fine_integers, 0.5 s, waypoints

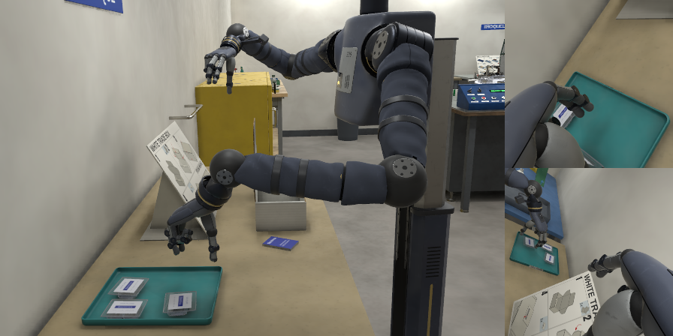R 440 -200 396, 17 30 -94, 47 81 34, 96, tips 15 -12 123, 23 106 124, 6 106 125, -10 40 66, -22 39 59. L 538 299 91, 0 0 -100, -80 60 0, 74, tips 15 -2 125, 24 -91 126, 7 -91 125, -10 -40 66, -22 -39 60. Base. Camera 520 1235 508, -11 -96 -25, -99 12 -3
43992,-20031,39562,7741,29071,5178,9600,1508,-1229,12299,2324,10553,12429,617,10633,12532,-973,4014,6609,-2166,3918,5942,53837,29936,9139,13989,-28080,34,7387,1533,-223,12463,2401,-9099,12560,662,-9122,12517,-1019,-4005,6598,-2163,-3883,5968,0,0,0

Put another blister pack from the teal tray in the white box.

44001,-20070,39548,7740,29080,5185,9600,1492,-1200,12307,2258,10565,12424,547,10633,12532,-975,4020,6598,-2138,3893,5999,67575,37830,6900,19693,-24442,-3,7385,1550,-297,12461,2398,-9115,12558,657,-9088,12516,-1028,-4030,6543,-2134,-3886,5971,15,1,-3
